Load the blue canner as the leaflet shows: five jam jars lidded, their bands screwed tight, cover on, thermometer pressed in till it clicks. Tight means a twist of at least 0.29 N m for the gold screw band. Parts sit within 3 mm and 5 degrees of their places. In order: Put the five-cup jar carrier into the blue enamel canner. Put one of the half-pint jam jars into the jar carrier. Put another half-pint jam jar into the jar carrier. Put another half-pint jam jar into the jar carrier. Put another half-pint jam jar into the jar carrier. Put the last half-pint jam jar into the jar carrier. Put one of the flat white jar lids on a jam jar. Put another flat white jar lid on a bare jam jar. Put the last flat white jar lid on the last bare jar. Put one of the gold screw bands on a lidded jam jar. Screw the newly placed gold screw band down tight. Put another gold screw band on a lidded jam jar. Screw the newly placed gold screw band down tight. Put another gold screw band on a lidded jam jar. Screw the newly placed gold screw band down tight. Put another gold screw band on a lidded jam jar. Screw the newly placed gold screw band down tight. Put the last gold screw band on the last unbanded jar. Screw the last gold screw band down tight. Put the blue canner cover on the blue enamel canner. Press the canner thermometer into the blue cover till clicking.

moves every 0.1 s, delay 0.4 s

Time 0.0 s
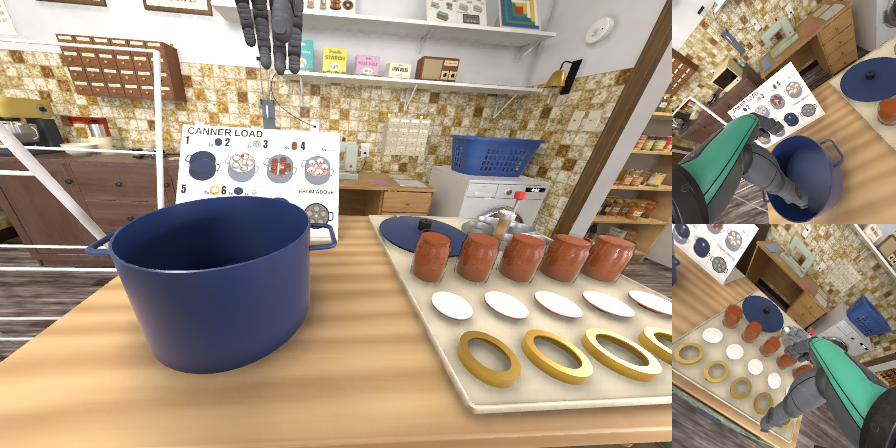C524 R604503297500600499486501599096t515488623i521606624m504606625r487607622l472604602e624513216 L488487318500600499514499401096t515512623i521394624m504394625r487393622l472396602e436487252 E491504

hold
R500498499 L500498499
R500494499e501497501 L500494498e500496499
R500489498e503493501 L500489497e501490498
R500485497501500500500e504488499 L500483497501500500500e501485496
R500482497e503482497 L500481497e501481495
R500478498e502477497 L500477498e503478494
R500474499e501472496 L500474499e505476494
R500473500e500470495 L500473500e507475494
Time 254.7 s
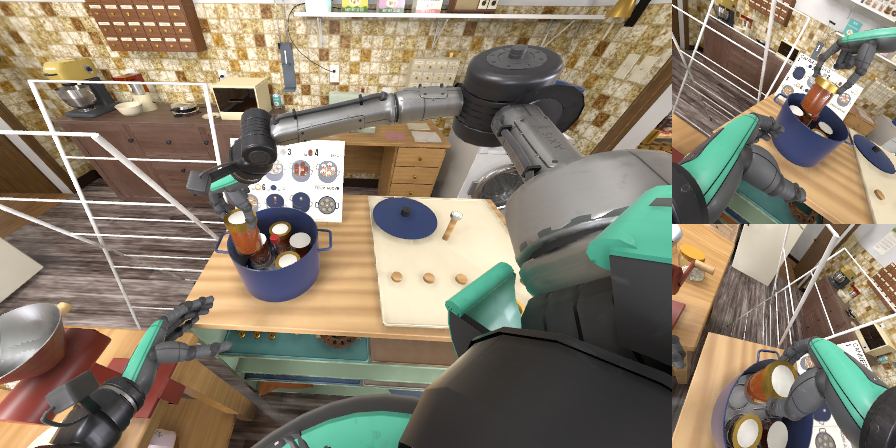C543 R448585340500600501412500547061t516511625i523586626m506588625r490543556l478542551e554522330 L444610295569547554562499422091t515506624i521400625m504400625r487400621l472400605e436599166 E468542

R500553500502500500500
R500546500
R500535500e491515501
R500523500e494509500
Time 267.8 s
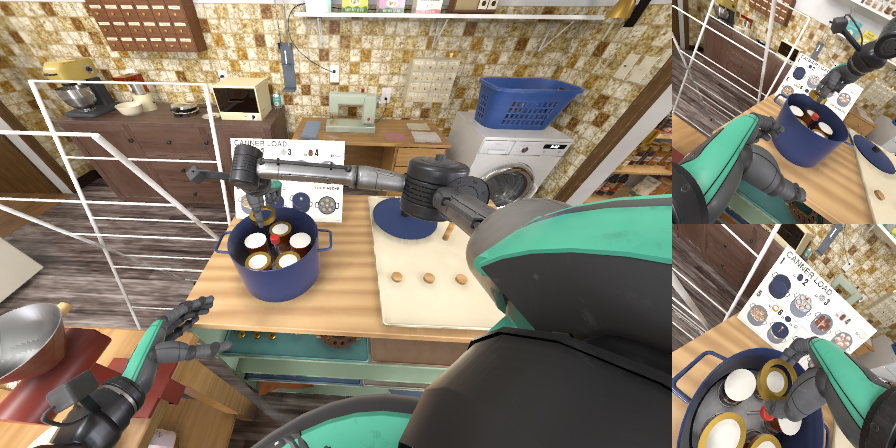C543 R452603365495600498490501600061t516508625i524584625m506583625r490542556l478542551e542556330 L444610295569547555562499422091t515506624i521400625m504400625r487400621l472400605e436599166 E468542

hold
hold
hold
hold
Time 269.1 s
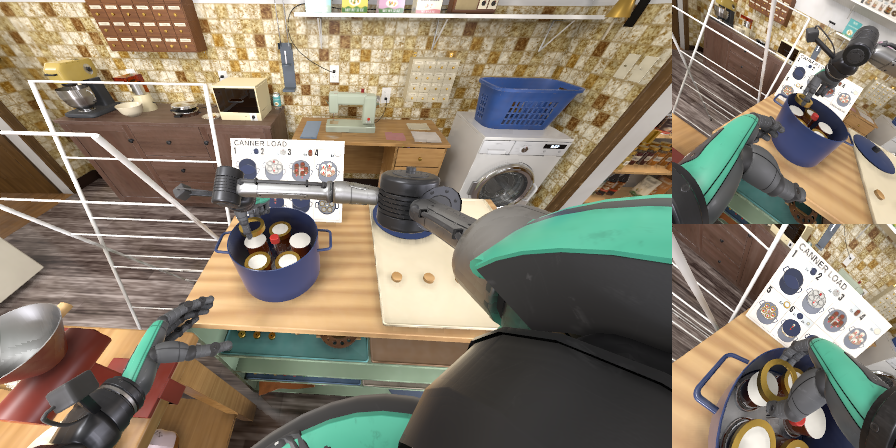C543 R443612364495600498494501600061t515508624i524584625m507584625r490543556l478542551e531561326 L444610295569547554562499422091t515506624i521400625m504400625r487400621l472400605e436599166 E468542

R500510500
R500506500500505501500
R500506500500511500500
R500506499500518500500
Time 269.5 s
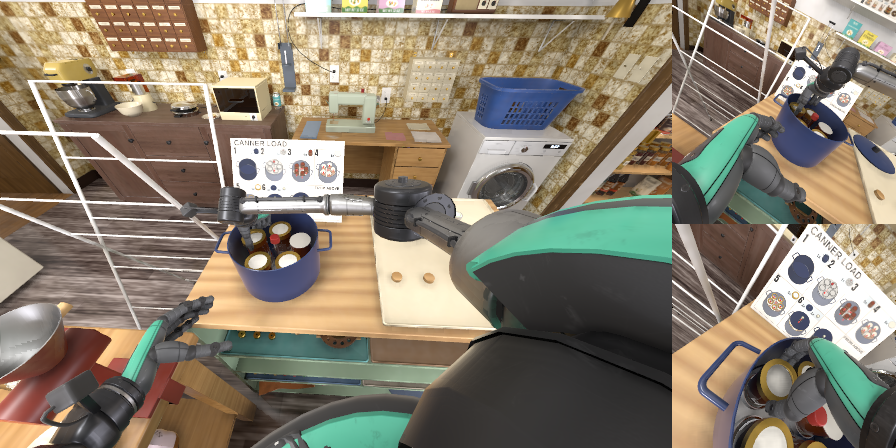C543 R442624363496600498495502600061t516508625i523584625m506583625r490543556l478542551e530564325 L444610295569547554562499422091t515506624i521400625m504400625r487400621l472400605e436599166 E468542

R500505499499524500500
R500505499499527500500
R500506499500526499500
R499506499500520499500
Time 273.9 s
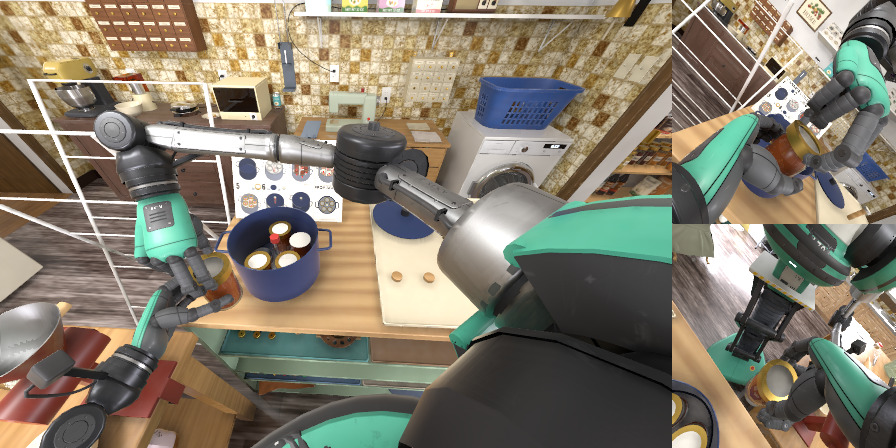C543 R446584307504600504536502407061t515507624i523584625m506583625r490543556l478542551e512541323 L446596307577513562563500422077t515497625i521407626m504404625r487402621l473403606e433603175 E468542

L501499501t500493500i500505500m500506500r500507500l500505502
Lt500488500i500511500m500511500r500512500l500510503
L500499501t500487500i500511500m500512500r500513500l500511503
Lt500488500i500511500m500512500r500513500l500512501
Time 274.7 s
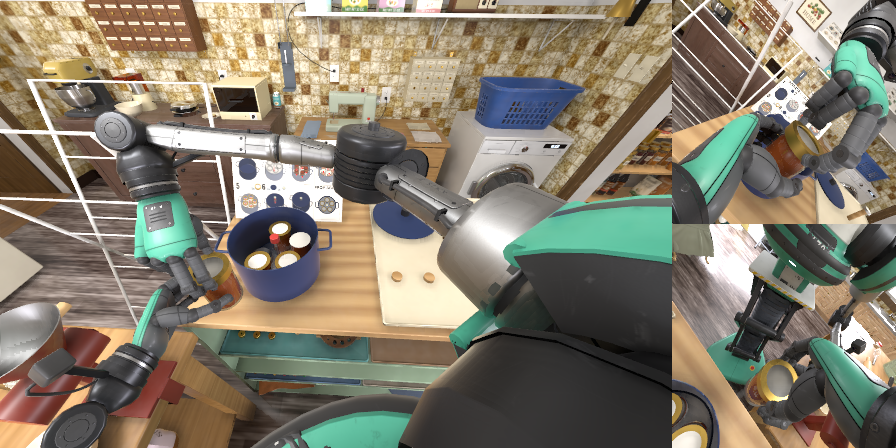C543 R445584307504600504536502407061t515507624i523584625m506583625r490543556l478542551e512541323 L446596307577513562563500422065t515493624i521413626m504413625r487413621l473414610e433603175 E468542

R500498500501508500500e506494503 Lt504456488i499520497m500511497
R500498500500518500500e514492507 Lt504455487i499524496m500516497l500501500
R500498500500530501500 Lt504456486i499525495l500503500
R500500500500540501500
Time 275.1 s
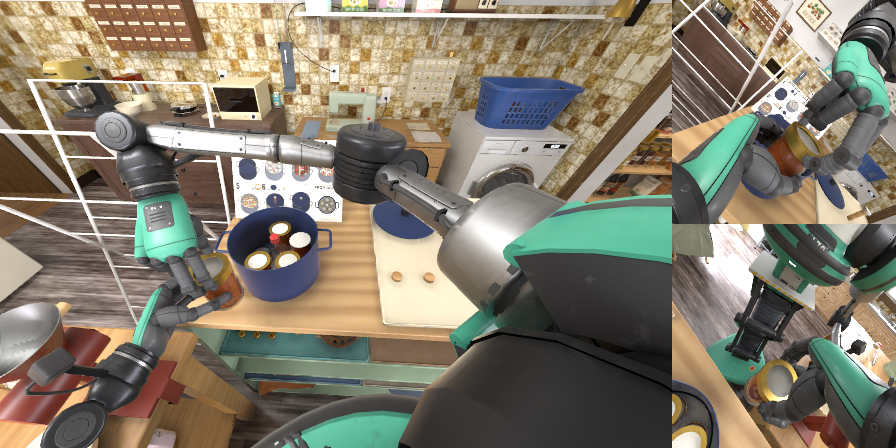C543 R445584306504600503536502407061t515507624i523584625m506583625r490543556l478542551e512541323 L445596308577513562563500422059t515491624i521417626m504416626r487416621l472419609e433603176 E468542

R501499501500549501500 Lr500507499
R501499502500555501500 Li500524496
R501498502500558502500e553497512
R501498501500558502500
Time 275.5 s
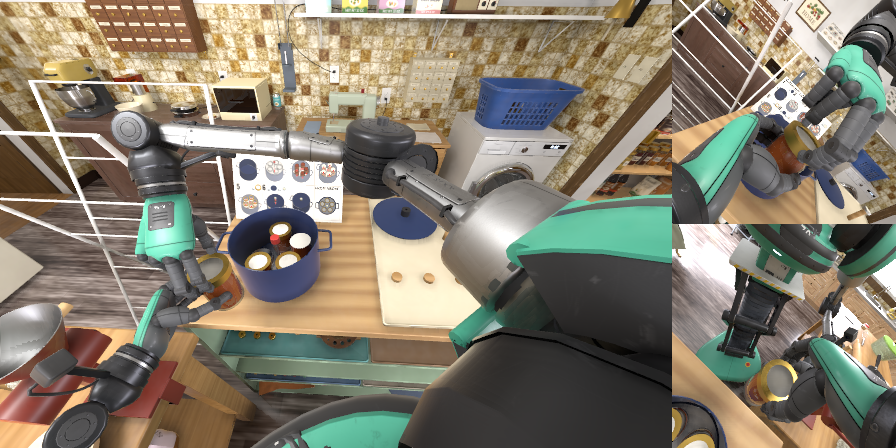C543 R445585307505600503514502401061t515507624i523584625m506583625r490543556l478542551e517540326 L446596307577513562563500422056t515488625i521417626m504416625r488415622l472418609e433603176 E468542

R501498501499556502500e542486504
R500498501500553502500
R501498500500551502500
R501499500500550502500e514481499
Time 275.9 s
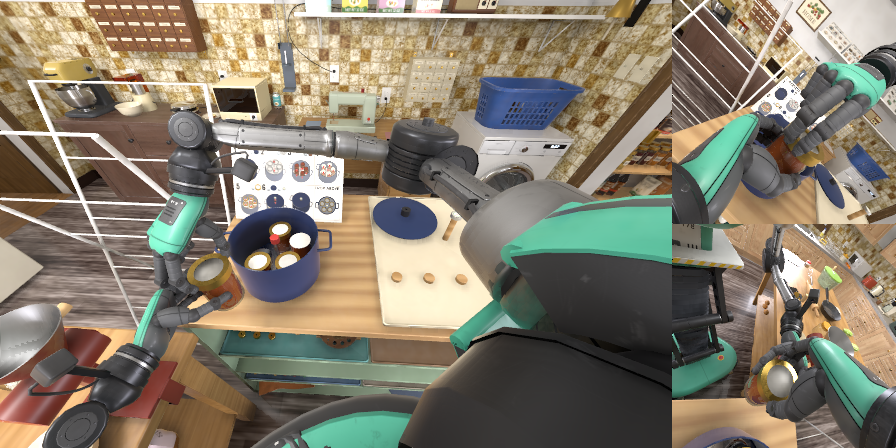C543 R445585307507600500453503412061t515507624i523584625m506583625r490543556l478542551e535542331 L446596307577513562563500422056t515488624i521418626m504416625r487416621l472420609e433603175 E468542

R501498500500549502500e505479499
R500498500500550501500 L500500500
R500498500500552501500e480486499
R500498499500555501500
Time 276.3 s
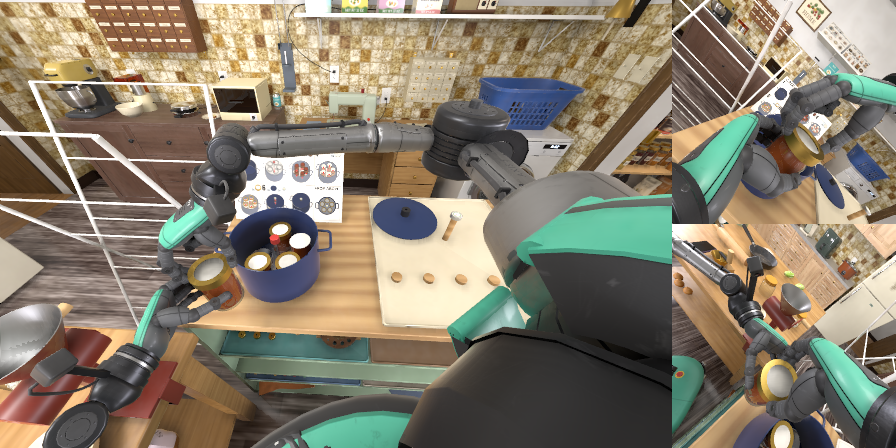C543 R445585307504600496403503477061t515507624i523584625m506583625r490543556l478542551e549536332 L446597308577513562563500422056t516488624i521418626m504416625r487416621l472420609e433603176 E468542

R501498499501557502500e459490496 Lt502455486r501507500
R501498498501558501500
R500498498500558501500e447497489
R500497498500557500500e447487483
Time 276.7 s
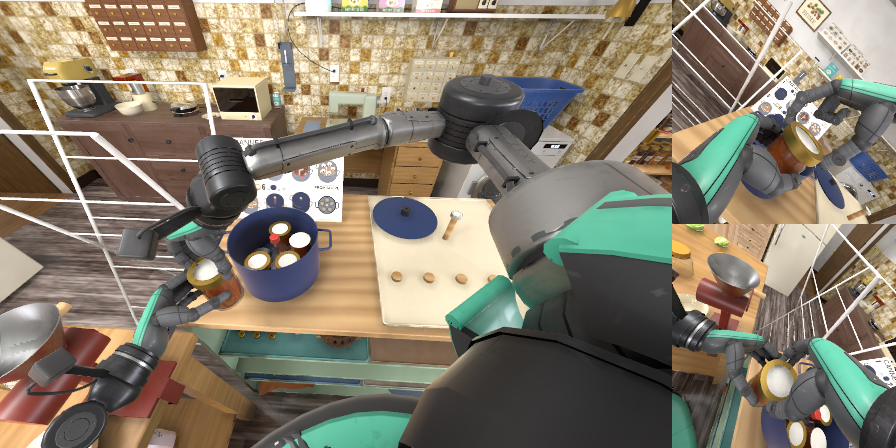C543 R446585307500600494411503545061t515507624i523584625m506583625r490543556l478542551e547529332 L446596307577513562563500422056t516488624i521418626m504416625r487416621l472420609e433603176 E468542

R500498497500556500500e450475477
R500498497500553500500e456471474
R500497497500547500500e465472474
R500497497500535500500e476478479
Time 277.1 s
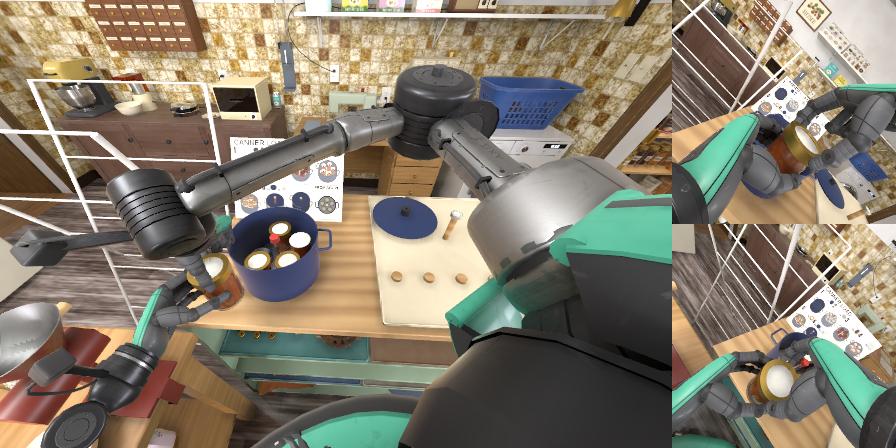C543 R446585307495600496470503595061t514507624i523584625m506583625r490543556l478542551e529526329 L446596307577513562563500422056t516488624i521418626m504416625r488416622l472420609e433603176 E468542

R500499498499523500500t502524497i498486499m501489498e485486485
R500499499499516500500t500506500i500497500m500497500
R500499499499511501500t500499500i500501500m500501500e494493493 Lt501455486
R500498499499506501500t500498500i500501500m500501500
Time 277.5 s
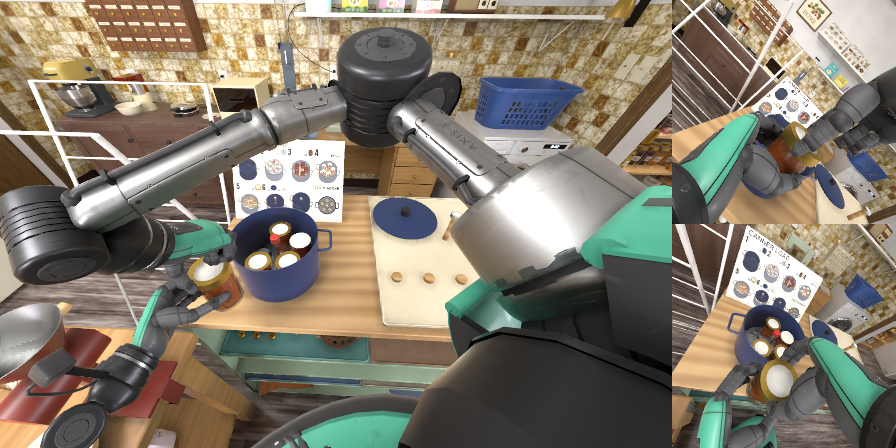C543 R446585307494600500535502594061t514508624i523584625m506583625r490543556l478542551e512517320 L445596307577513562563500422056t516488624i521418626m504416625r488416622l472420609e433603175 E468542

Rt500498500i499501500m500501500
Rt500498500i500502500m500502500
Rt501494500i500506500m500506500r500499502l500499501
Rt501491500i500512500m500512500r500497503l500500503
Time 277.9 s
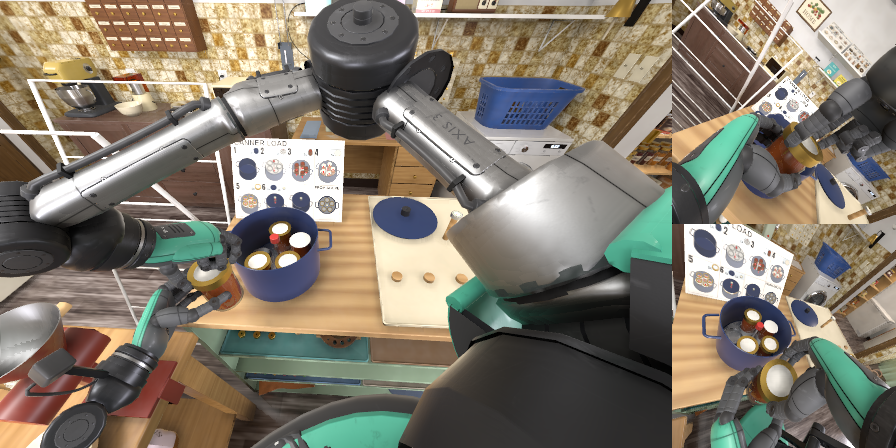C543 R446585307495600502564502577064t514506624i524585625m506585626r490543556l478542551e507513315 L445596307577513562563500422056t515488624i521418626m504416626r488416622l472420609e433603175 E468542

Rt501493500i500509500m500509500r500498506l500499503
Rt500497500i500504500r500499504l501498505 L500498500
Rr500500503l501499503
Rt500501500r500500502l500500503
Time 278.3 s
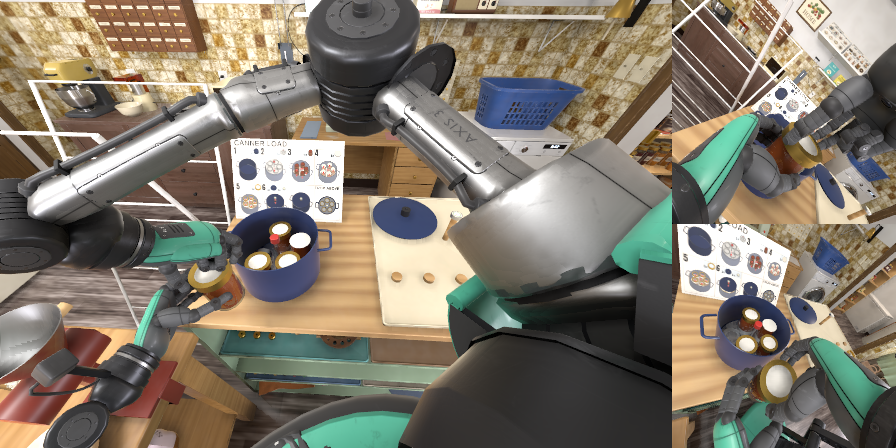C543 R446585307494600502565502576068t514504624i524587625m506587626r490543556l478542551e507512315 L446597308577513562563500422056t514488624i521418626m504416626r488415622l472420609e433603176 E468542

Rr500500502l500500502 L500498500
Rr500500502
Rr500500502l501500501
R500500499500493500500r500500502l501500501
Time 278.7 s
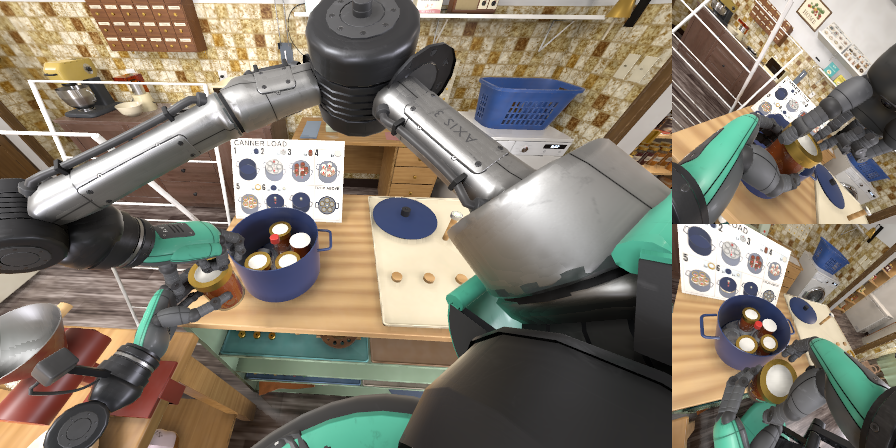C543 R446585307494600502565502576086t515496624i524597625m506597626r490540561l478540556e507512315 L446596308577513562563500422056t514488624i521418626m504416626r488415622l472420609e433603176 E468542

R500500499501483500500r500500502
R500499500501469500500
R500499501500457499500l500500501e526488510
R500500500500449499500
R500500500501445500500
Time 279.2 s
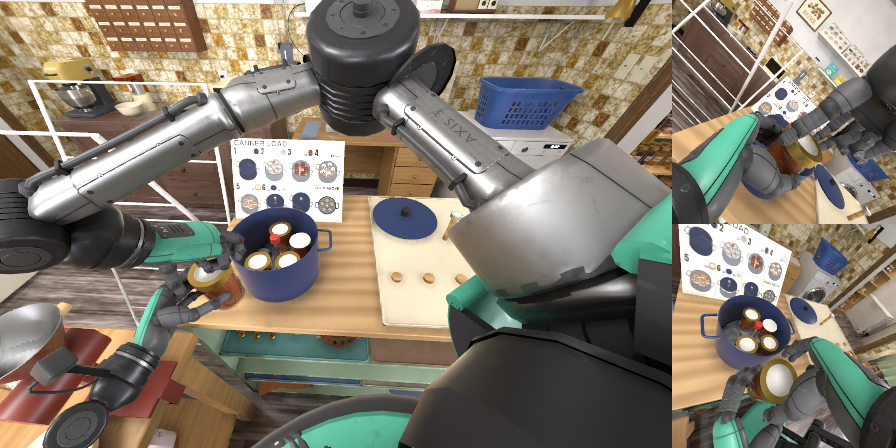C543 R446585307494600501563503578085t515497624i524597625m506597626r490540565l479540558e507512315 L446596308577513562563500422056t514488624i521418626m504416626r488415622l472420609e433603176 E468542

R500499500501444500500e546497517
R500499500500444499500
R500500500500445499500e549506514 Lt504455486i499524496r501507499
R500501500500445500500
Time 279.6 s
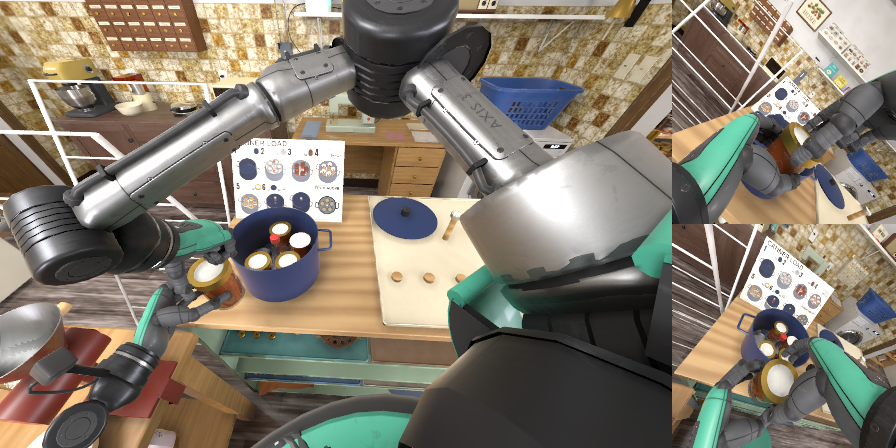C543 R446585307495600499522502598085t515497624i524597625m506597626r490540566l479539559e517508319 L446596308577513562563500422056t514488624i521418626m504416626r488415622l472420609e433603176 E468542

R500500500500448500500e538511508
R500500500500452500500e528505504
R499499501499455500500
R499500500499457500500
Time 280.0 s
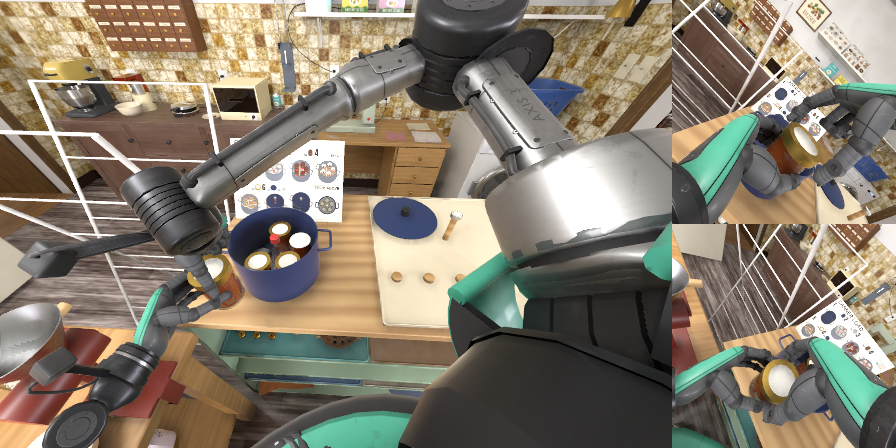C543 R446586307498600495438503579085t515497624i524597625m506597626r490540566l478540560e535508325 L446596308577513562563500422056t514488624i521418626m504416626r488415622l472420609e433603176 E468542

R498500500499459500500
R498500500499459500500e498544511
R499500500499455499500e491557512
R501502500499450499500
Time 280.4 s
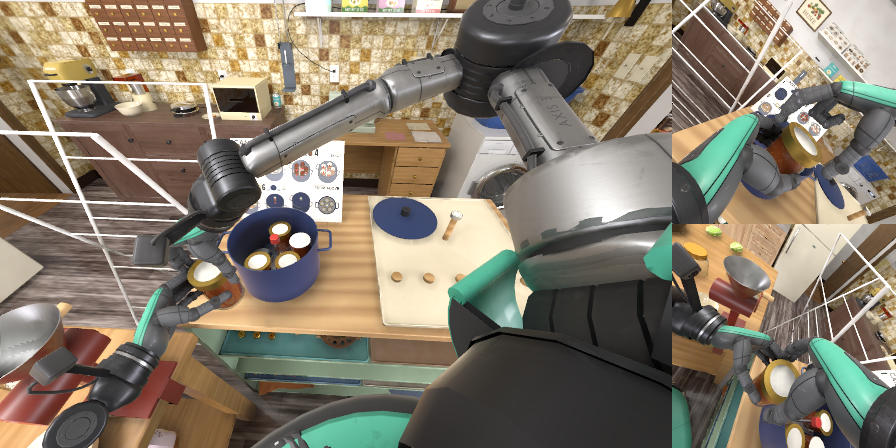C543 R446586306502600495402503520085t515497624i524597625m506597626r490540566l478540560e547512327 L446596308577513562563500422056t514488624i521418626m504416626r488415622l472420609e433603176 E468542

R500501500499447499500
R499501498500445499500t500501500
R498500497500444499500t500510501i500495501m500495500r500500499l500500499e452510492
R499500497500444499500t500503500i500496500m500497500r501500500l500499500
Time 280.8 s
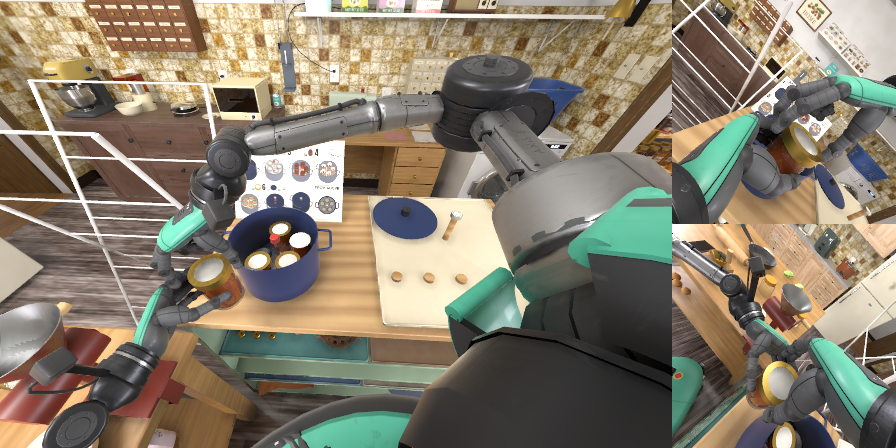C543 R445586306505600497408503462085t515497624i524597625m506597626r490540566l478540560e547527331 L446596308577513562563500422056t514488624i521418626m504416626r488415622l472420609e433603176 E468542

R499499498500446499500i500499500m500499500r501500500 L500499499
R500500499500451499500t500508500i500497500m500497500r500500499l501500499e456498484
R500500499501462499500t501522499i499490500m500490499r499500497l501500497
R500500499501474499500t502535497i499483500m500483498
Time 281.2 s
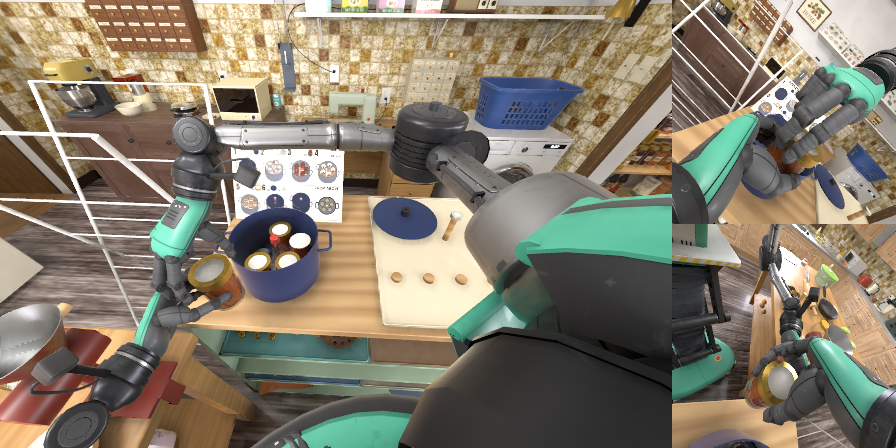C543 R445586306506600500459502409082t515499625i524596626m506596626r490540566l478540560e532537330 L446596308577513562563500422056t514488624i521418626m504416626r488415622l472420609e433603176 E468542

R500498499501487499500t501533496i499485500m500486498r500500497l501500497
Rt501535493i499482498m500484497r500500497 Lt507456487i499522496
Rm500484497l501501498
Rr500500497l500500498
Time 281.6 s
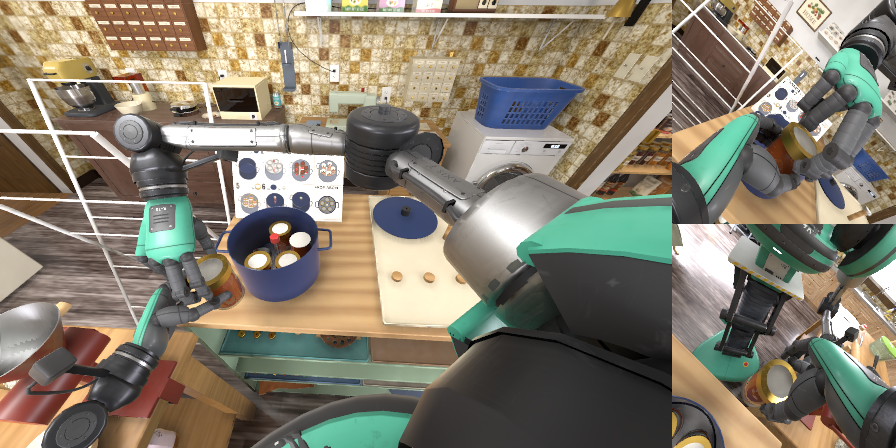C543 R445586306504600502525501403069t516506625i523590626m506590625r490540565l479539558e515536325 L446596307577513562563500422056t514488624i521418626m504416626r488415622l472420609e433603176 E468542

R500500499501502499500l500500498
R499500498501510500500i499484499r500501497l500500498
R499500498501521500500
R500500498501533500500e526499512
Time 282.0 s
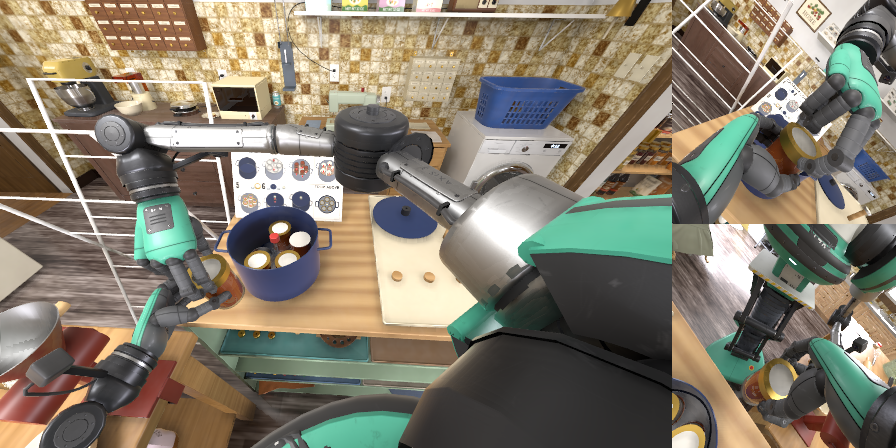C543 R445585306504600503536502407061t516509625i524585626m506585625r490540561l479539555e512536323 L446595307577513562563500422056t514488624i520418625m504416626r488416621l472420609e433603175 E468542

R500500499500541500500t502536493r500501498l500501499
R500500500500547501500 Lt505457488i500521497m501514497r500506499
R500500500500550501500e546497513
R499500499500551501500r499501499l500501499 Le502498501
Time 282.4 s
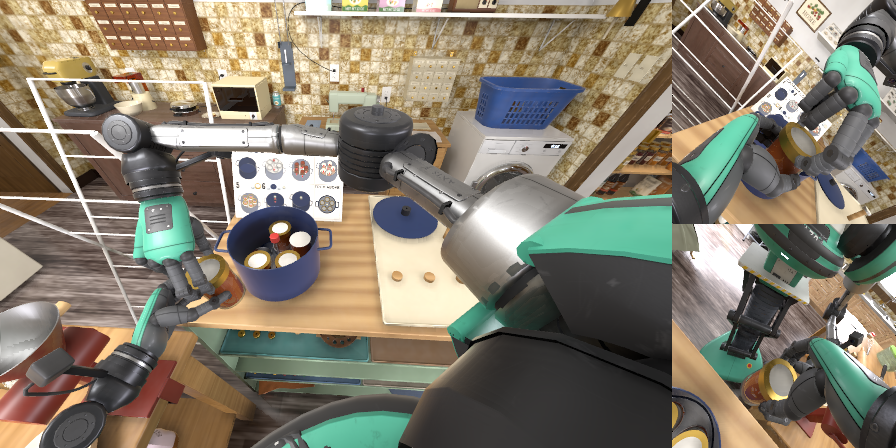C543 R445585306505600503523502403061t516509625i524585626m506585625r490541558l479540553e515537325 L446595307577513562563500422056t514489624i520418625m503416626r488416621l472420609e433603176 E468542

R499500499499551502500
R499499499499551502500 Lt504456487i500522496r500506500
R500501499499550502500
R499500500500548502500t504536493r500501500e523474498
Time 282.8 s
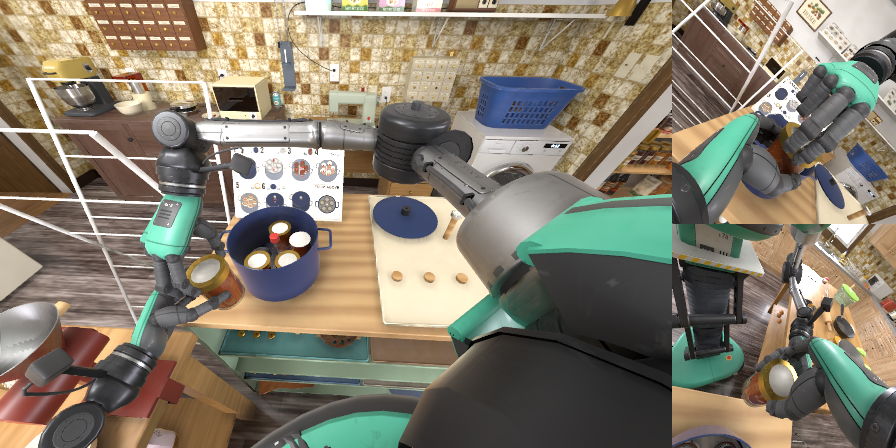C543 R445585306506600501471503404061t515508625i524584626m506585625r490541557l478540552e530536330 L445595307577513562563500422056t515489624i520418625m503417626r488417621l472420609e433603175 E468542

R499499500500547502500 Lt504455486i501524496
R499499499499545502500
R500499499499544502500t505537492i498485498e500490498
R500500499500546502500
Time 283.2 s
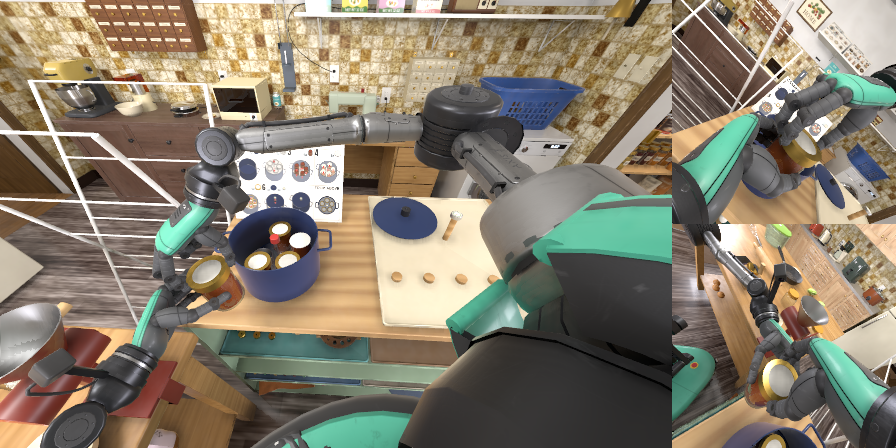C543 R444586307506600497412503453061t514508625i524584626m506585625r490542556l478541551e545531332 L445596307577513562563500422056t515488624i520418625m503416626r487417621l472420609e433603176 E468542

R500500500500549502500
R499499500500550502500
R499499499500550502500
R499499498501544502500e464493494
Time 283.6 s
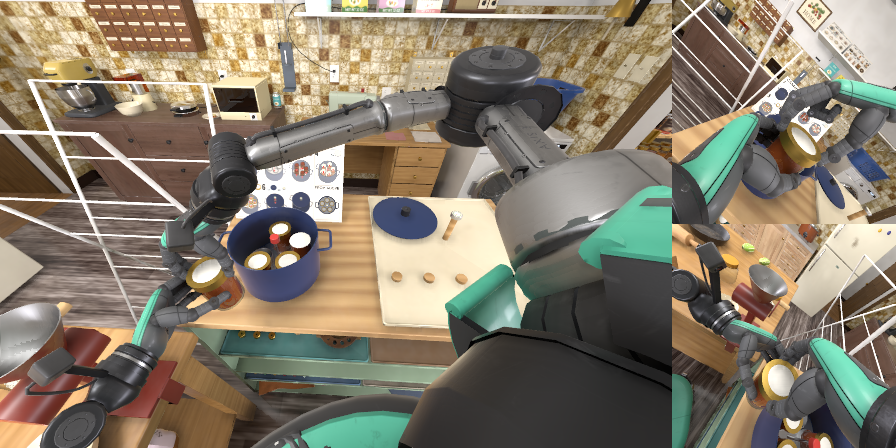C543 R445586307503600494401504513061t515509625i524585626m506585624r490543556l478541551e548522331 L445596308577513562563500422056t516488624i520418625m503416626r487416621l472420609e433603176 E468542

R499499498501534501500 Lt501456486m501515497
R500500499500528501500t505535493i498483498m500485498
R500500499500526501500e476497493
R500500499500525501500e476493491
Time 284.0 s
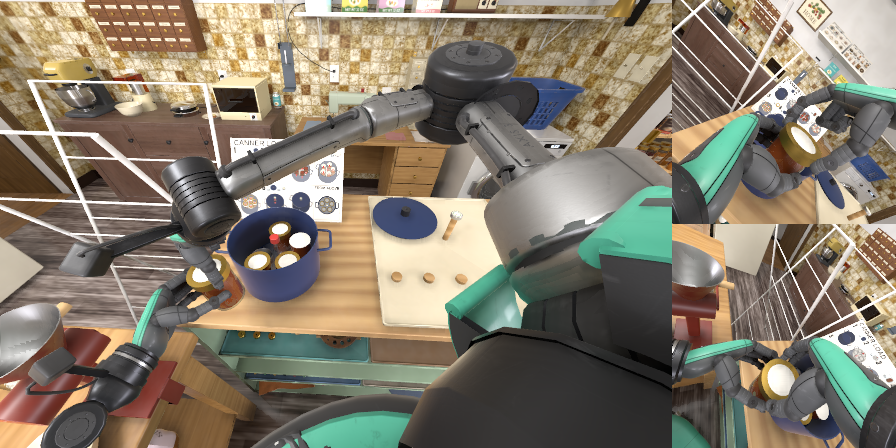C543 R445587307498600494431503573061t516509625i524585625m506585624r490543556l478541551e538521330 L445596308577513562563500422056t517488624i520417625m503416626r487417621l472420609e433603176 E468542

R499499498499525500500
R498499498499525501500e478496491
R498500498499525501500 Lt499455486r501506500
R499499499500526501500
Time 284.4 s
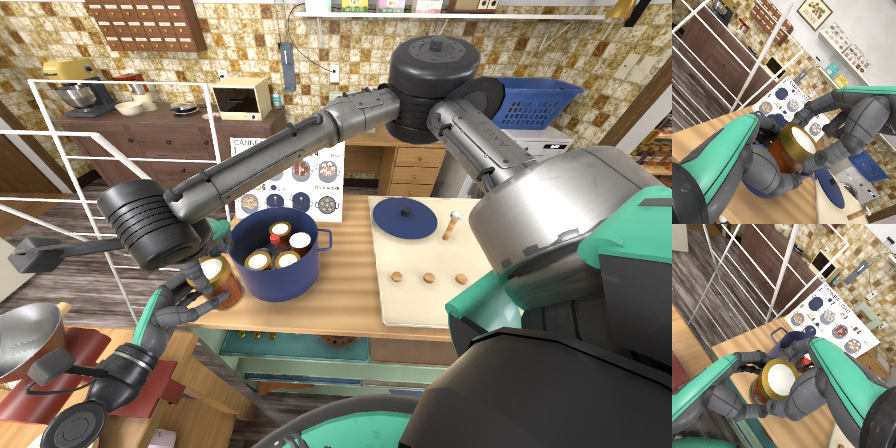C543 R445587307496600497468502595061t515510625i524586625m506586624r490543556l478541551e528519327 L445596307577513562563499422056t517488624i520417625m503417626r487417621l472420609e433603176 E468542

R500500499499526501500t511534493m500483498
R500500499499522501500
R500499500500499500500t515534493m498481497 L500500500500500500500l500503500
L500499500
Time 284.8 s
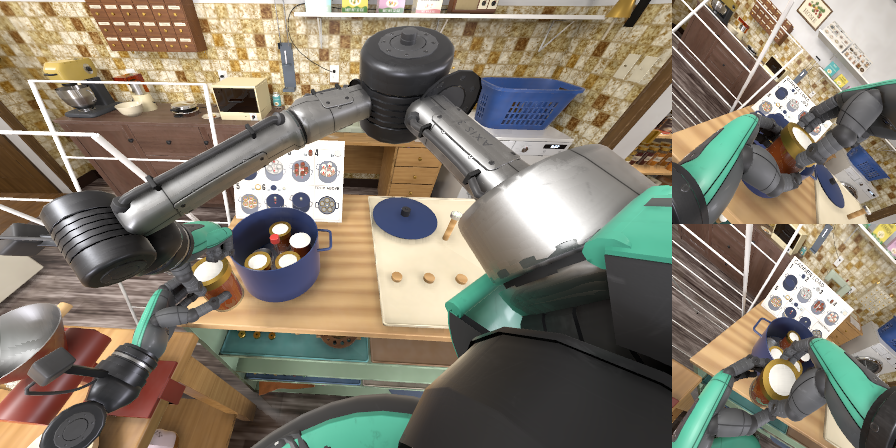C543 R445587307495600498497502600061t512510624i524586625m506587624r490543556l478541551e519518324 L445596307578513562562499422056t517488624i520417625m503417626r487417621l472420609e433603176 E468542

R501499501 Lt504457487m501515496
Rt504535493i497483499m500485498 L501499499
hold
Lt504458488i500522496r500507499l500502501
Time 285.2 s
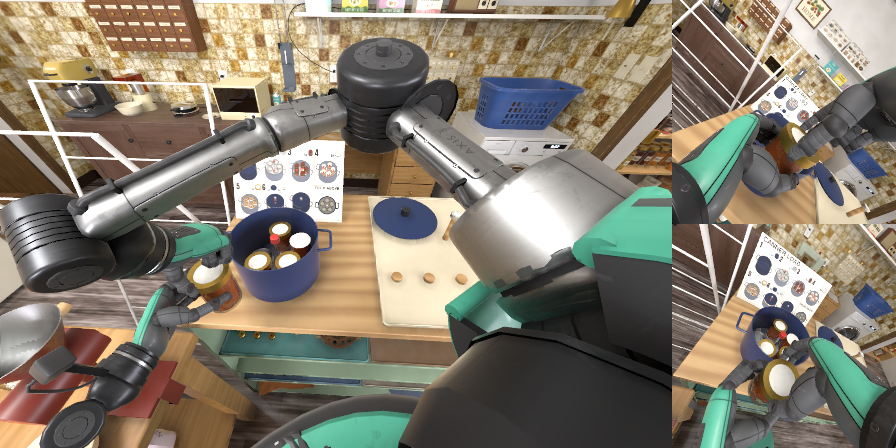C543 R445587307495600499522502598061t515510625i525585625m507587625r490543556l478541551e514520322 L446596308578513561561499421054t513487624i521418626m503417626r488416621l472419609e432603176 E468542

R500499500500504500500
R501499500500506500500 Lt503459488i500521496m501514496l500503500
R501500500500506501500
hold
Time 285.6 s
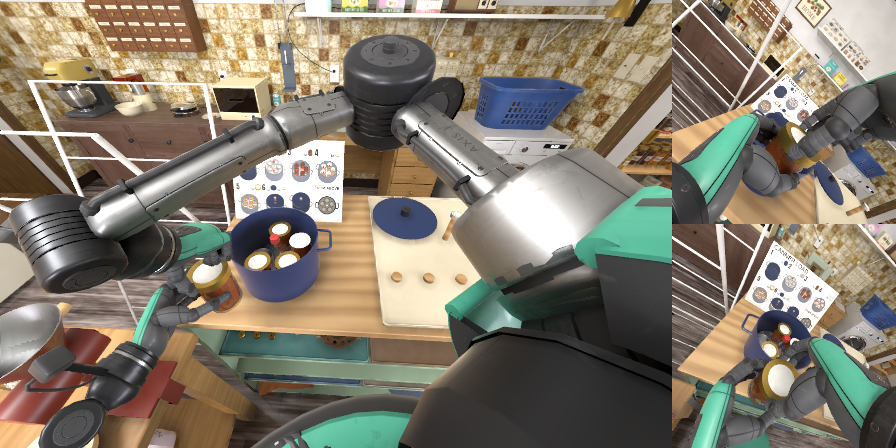C543 R445587307495600499517501599061t518509625i523585625m505586625r490543556l478541551e515520323 L446596308579513560561499421054t514487624i521419626m503417626r488416622l472420609e432603176 E468542

Lt503458488i500522496m501514497
Lt504457487l500502501
hold
hold
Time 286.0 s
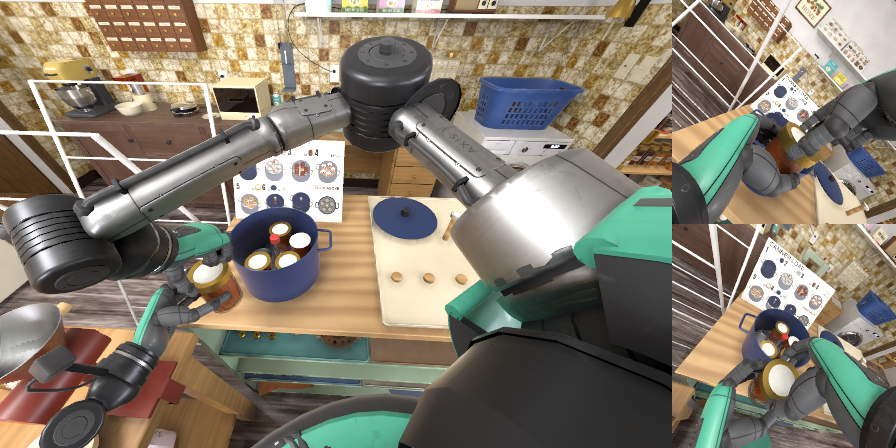C543 R445587307495600500521501598061t516510625i523585626m505586625r490543556l478541551e514520322 L446596307579513560561499421054t514487624i521419626m504417626r487416621l472420609e432603176 E468542

R501499500500498500500 Lt502471494i500515498m501509498r500505500
R501499500500495500500 L499500499t500493500i500504500m500502500r500501500l500501500
R500499501500493500500 Lt500501500i500499500m500499500r500499500l500499500
R500499501500493500500 L500500499t500501500i500499500m500499500r500498500l500498500
R500499500500496500500t502535492m501485497 Lt500501500i500498500m500498500r500498500l500497500
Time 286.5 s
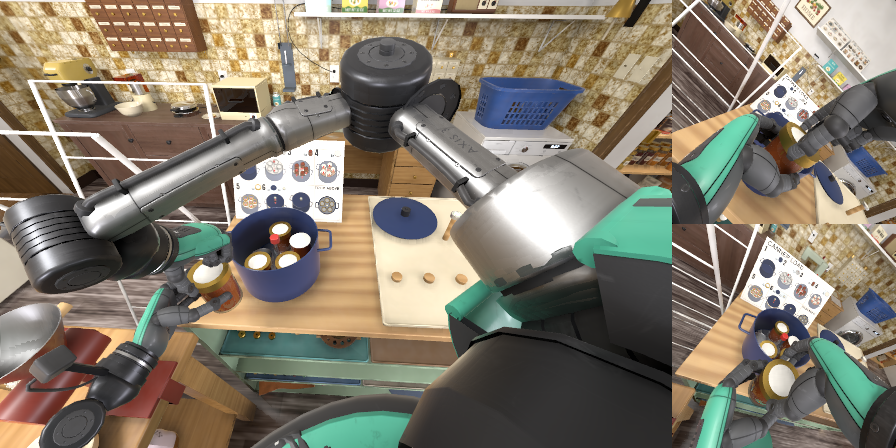C543 R445587307494600500522501598061t516510625i523585626m505586625r490543556l478541551e514520322 L446596307579513560561499421054t514487624i521419626m504417626r487416621l472420609e432603176 E468542

Rt499535492 Lt500502500i500498500m500498500r500497500l500497500
Lt501507500i500494500m500494500r500494500l500492499
R500498500 Lt501511499i500488499m500489499r500489500l500490498
Rt498534493i499482498m502485497 Lt501514500i500484499m500485499r500489500l500488497
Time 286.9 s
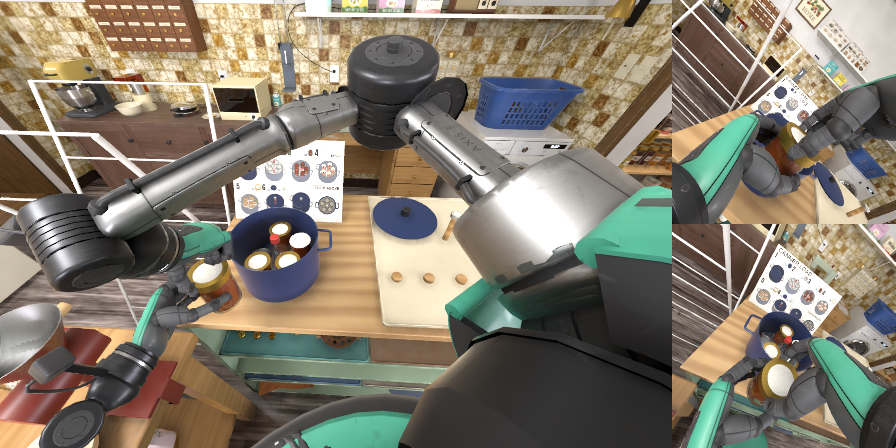C543 R445587307495600499513502599061t520509625i522586626m505585625r490543556l478541551e516520323 L445596308578513561561499421058t514489624i521416626m504415626r487415621l472418609e432603176 E468542

R502498501 Lt500511500i500489499r500489500l500491497
R508498506500502500500 L500503497498500502500i500496500m500495500r500494500l500494497
R516499514500504501500e517495506 L500506493497500504500t500502500i500502500m501501500r500499500
R522500529500506501500 L499510489495500507500r500502500
